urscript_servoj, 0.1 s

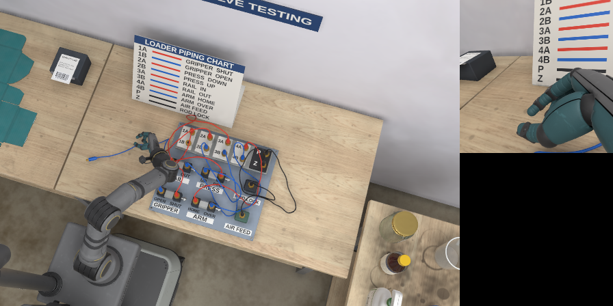R joints 10 26 -14 107 84 64 -58, 526 21 92, -4 83 -56, 100 5 0, 5, tips 13 27 104, 13 52 105, 5 36 62. Torso joints 494. Base. Camera 38 -463 1957, 28 7 -96, 30 -95 2
servoj([0.1773, 0.4506, -0.2361, 1.8599, 1.4667, 1.1204, -1.0061])
rq_move(239)
set_thumb([0.013, 0.027, 0.104])
set_index([0.013, 0.052, 0.105])
set_middle([0.005, 0.036, 0.062])
set_torso([0.494])
set_base([0.000, 0.000, 0.0000])

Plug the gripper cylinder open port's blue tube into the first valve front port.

servoj([0.1435, 0.3963, -0.2172, 1.8438, 1.3706, 1.1878, -0.9522])
set_thumb([0.013, 0.026, 0.105])
set_index([0.013, 0.053, 0.105])
